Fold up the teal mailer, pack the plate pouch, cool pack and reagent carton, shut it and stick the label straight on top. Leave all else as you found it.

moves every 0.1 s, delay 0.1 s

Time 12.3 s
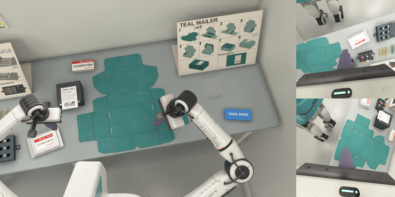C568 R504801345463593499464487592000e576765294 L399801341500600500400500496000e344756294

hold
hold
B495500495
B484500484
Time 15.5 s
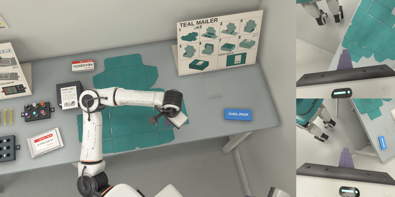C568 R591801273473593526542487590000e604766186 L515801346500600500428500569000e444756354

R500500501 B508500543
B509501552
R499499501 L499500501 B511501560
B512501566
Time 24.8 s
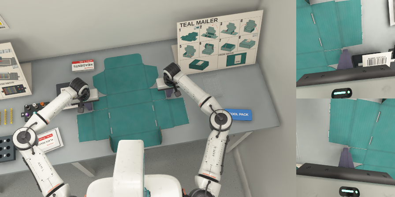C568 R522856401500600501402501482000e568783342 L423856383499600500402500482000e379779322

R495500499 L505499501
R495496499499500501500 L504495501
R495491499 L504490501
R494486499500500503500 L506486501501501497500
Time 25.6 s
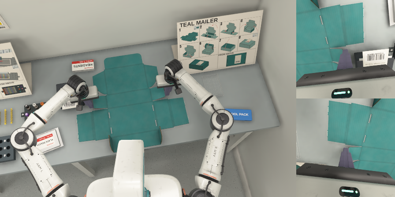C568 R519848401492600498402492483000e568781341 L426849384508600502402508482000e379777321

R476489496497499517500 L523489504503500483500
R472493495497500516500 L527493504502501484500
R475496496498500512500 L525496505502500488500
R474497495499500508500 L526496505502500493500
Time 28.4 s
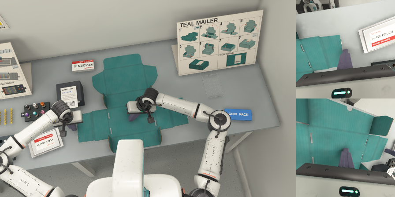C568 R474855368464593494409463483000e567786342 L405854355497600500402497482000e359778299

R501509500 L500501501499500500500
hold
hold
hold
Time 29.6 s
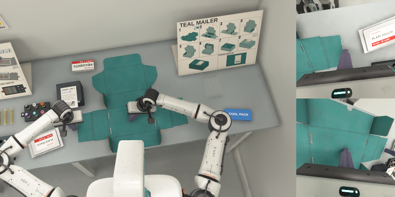C568 R474855368463593494409462483000e568787342 L406854356497600499402497482000e359778300

L502507501
L508502502
L508499502
L505496502
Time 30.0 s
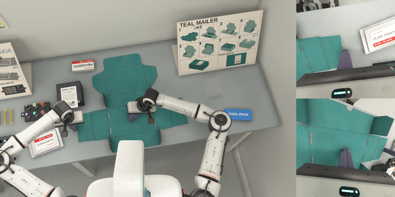C568 R474855368463593494409462483000e568787342 L406856356496600499402496482000e359779301

L506489502
L507482502
L514475503501501495500
L522472505502501490500
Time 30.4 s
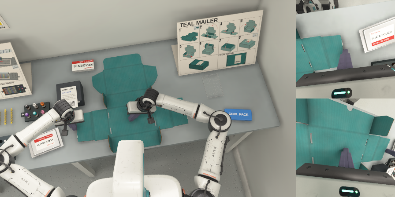C568 R474855368463593494409463483000e568787342 L407852356495600499402495481000e360778301

L531475506502500487500e500493498
L537482507503500485500e501495500
L544493508503500484500
L543503508502500486500
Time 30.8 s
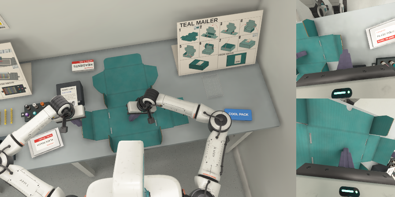C568 R474855368463593494409463483000e568787342 L417841358511599502402511482000e360775300

L541515508502500488500
L533522507501500491500
L495511500500500498500
L456496494500500504500
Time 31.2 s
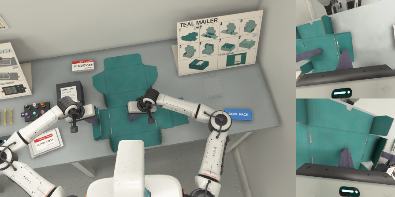C568 R474855368463593494409463483000e568787342 L435846361528596505406528483000e361779304

L443499491499500506500e482500471
L452514492499500506500e488503479
L475526497499500502500e492508487
L499529500500500496500
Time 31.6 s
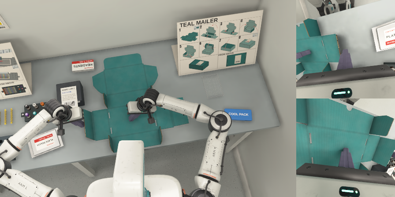C568 R474855368463593494409463483000e568787342 L415847357521598504404521482000e356780295

L520518505502500491500
L532504506502500488500
L527490505502500490500
L517481504501500494500
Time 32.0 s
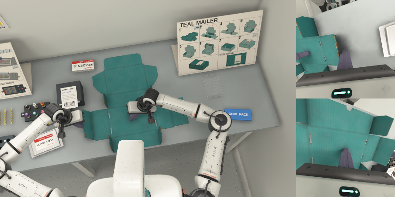C568 R474855368463593494409463483000e568787342 L423854359533594506408534483000e356784295

L515474504501500495500
L521470505501500495500
L531470506501500495500e508487512
L534474504501500496500
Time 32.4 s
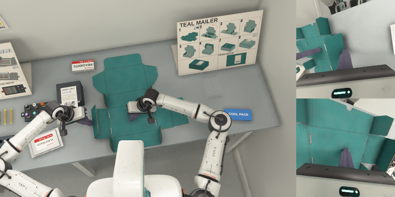C568 R474855368463593494409463483000e568787342 L429844360539592507410540483000e356782296

L507488486500500502500
L477499463498500508511
L475499448497500511500
R500507500 L493493443497499513526
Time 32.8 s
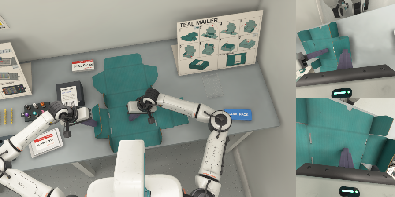C568 R474855368463593494409463483000e568787342 L432838353536593507409537483000e356779294

R500501500 L517488448495493514500
R502494500498502500510 L536487458494486512522e522469531
R510489505494517497508 L550489476493477509500e538461548
R520487511490533494511 L560491490493469505507e552460553
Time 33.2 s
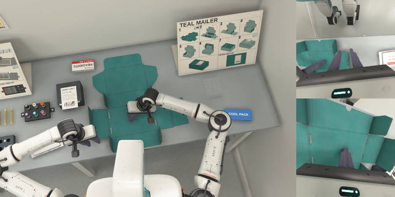C568 R475853368464593493408463489000e568785342 L440833330516599504407516467038e363767301

R524488513488540492500 L564495496493464502500
R523490512489538492500 L559499496494464500500
R514494507493524495500 L537500497497477499500e531499525
L514500499499492498500e508521516
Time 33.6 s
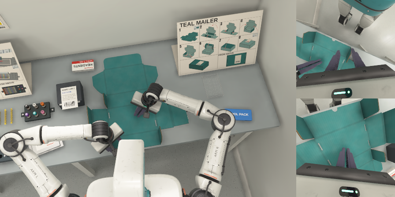C568 R483849373471596496412474539011e570780341 L463831328511599502431509428045e381757316

Le497530512
Le497532511
Le500530510
R500500500 Le503531510
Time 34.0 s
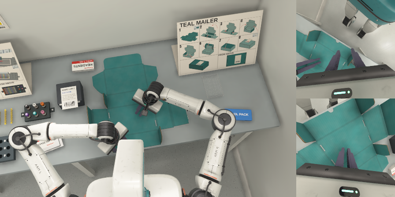C568 R485848374472596496415477546011e570779341 L466831328512599502436509424045e383768322

Le505532510
R505498503498510498504 L512503498498491499500e513523512
R515496507493526495500 L532508494496475497500e527510516
R522497510490538493500 L547511491495465496500e536500518
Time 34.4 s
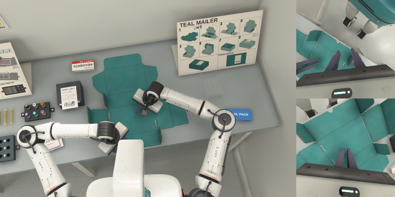C568 R486848374474596497420480556012e570777340 L470832328514599501445508417045e389780328

R524502511491542492500 L552512490495462495500
R522510510493540492500 L553513492495462494500
R520520509494536493500 L555515493496464494500
R515523507496527495500 L557518498498473496500
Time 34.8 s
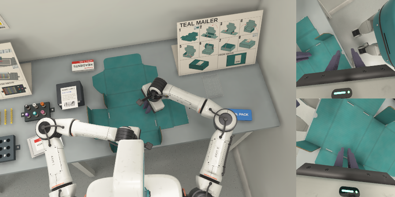C568 R495849378482598498459495591015e570775340 L490837324519598502491504400045e403780334

R507520503498513497500 L558523505500485499500
R501514500 L545522511502494500500
L520515515503498500500
L502505518504499500500
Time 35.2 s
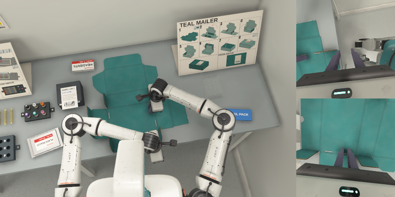C568 R499855380486599498483500599015e570777341 L513845325519598507518503402045e426782337

L497496518507499500500
L497491517510498501500
L497491519512497503500
L496493521514497504500
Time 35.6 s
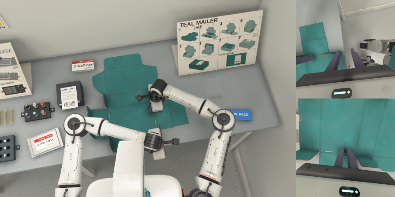C568 R499855380487599498483499599015e569777341 L513845331518597516520512403044e427779337

L496495523515497504500
L495497524516496504500
L494499525516496505500
L493500527516496505500e513495497
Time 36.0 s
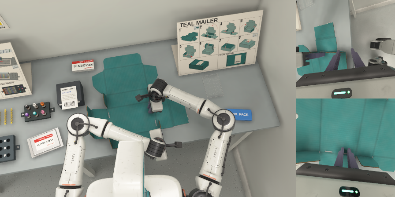C568 R499855381487599499483499599015e569777341 L512841340511591540523537410045e434771335

Re500501500 L492501530516496504500
L492503530515497504500
L493506528513497504500
L494509524511497503500
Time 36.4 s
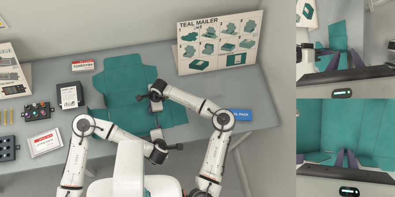C568 R499855381487599499483499599015e569776341 L510840349505581559525556421046e437769334

L494513520508498502500
L495513514504499502500
L497511506
hold
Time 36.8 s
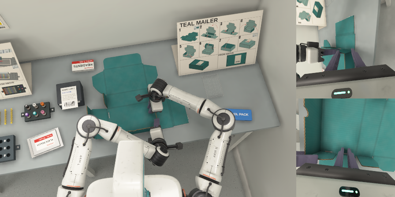C568 R499855381487599498483499599015e569776341 L508842357501571571525568431047e441770334

hold
R497494504502499500500 L499508499
R492480511505499499500
R485471529510499499500
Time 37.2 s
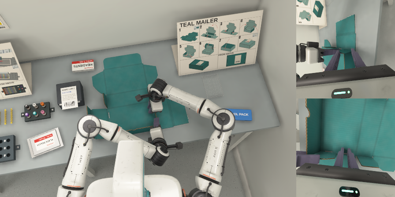C568 R499854381487599499483499598015e569775341 L508842358500570571525569432047e441770334

R481475544513500499500
R480484555514501498500
R484492559512501498500
R490497556510500497500
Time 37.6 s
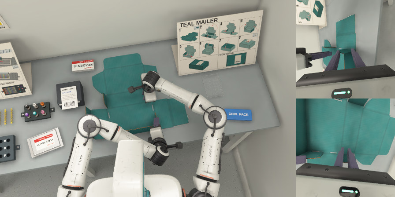C568 R491844398489598516483482597015e558771342 L508842358500570571525569432047e441770334

R498499549507500497500
R516502530502500497500
R530503511497500497500
R525503498495500498500
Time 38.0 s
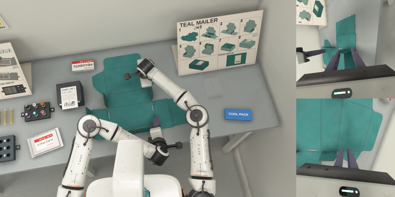C568 R493843418494597524482476595015e546776344 L508842358500570571525569432047e441770334

R510501489496500498500
R503496485498500499500
R503491483
R504489483e515485496
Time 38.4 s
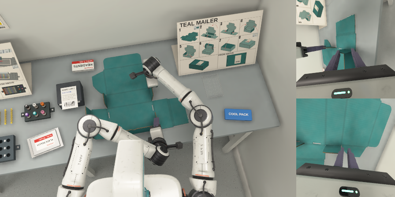C568 R498843414496598519481480596015e549774344 L508842358500570571525569432047e441770334

R503490481
R502491480499500500500
R503492478500500500500
R503494476501500500500
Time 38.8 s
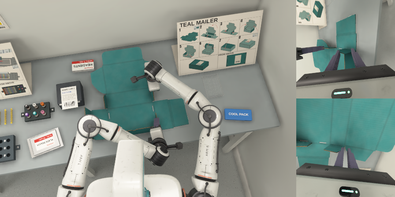C568 R499837406496598521482478596014e559767341 L508842358500570571525569432047e441770334

R503497476502500500500
R503500476503500501500
R503503476504499501500
R504506475505499501500
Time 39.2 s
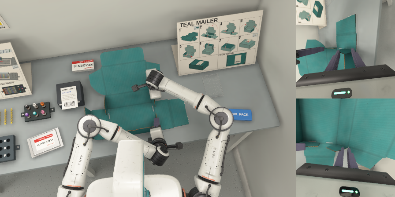C568 R501834398495596527482473594014e566764338 L508842358500570571525569432047e441770334

R504509475505500501500
R503512477504500501500
R503513480501500501522
R503513483494500500500
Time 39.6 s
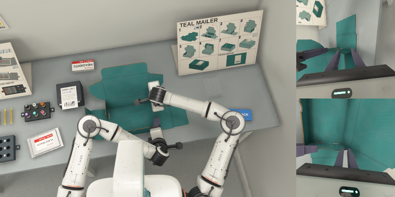C568 R502835388494593536482463591015e574761334 L508842358500570571525569432047e441770334

R503510485487500498540
R502505484482500496540
R502501482480500496538
R503499481482500497500
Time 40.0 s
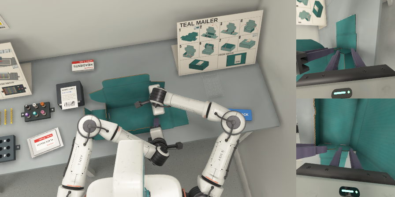C568 R504838380497598518481482597054e572763336 L508842358500570571525569432047e441770334

R503501481485500498500
R502508488490500498500
R501514496495500499497 L499506499497500500507
R501514500e497503502 L499498495
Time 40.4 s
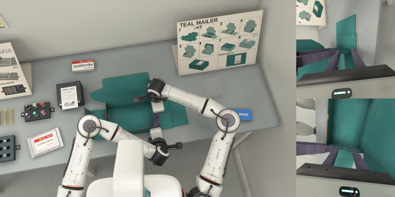C568 R504838374500600500481500598058e570764337 L508842358500570571525569432047e441770334

L497489491497501501506
L486477484494506503500
R500512503 L472469476490512506495
L457474476486519509500
